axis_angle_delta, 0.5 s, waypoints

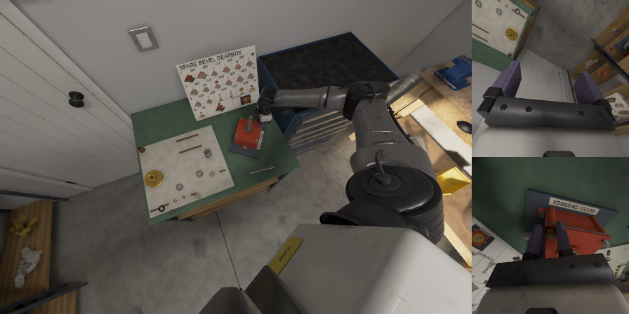R 445 -474 930, 0 0 -100, -81 59 0, 22. L 486 395 1433, 0 0 -100, 0 100 0, 94. Base. Head -45 68. Camera 200 -40 1627, 26 -26 -93, -71 -71 0

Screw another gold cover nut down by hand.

right position: 0.0 0.0 0.0; rotation: 0.00 0.00 1.00 44.3; gripper: 2.0
left position: 0.0 0.0 -0.1
base: 0.0 0.0 0.0
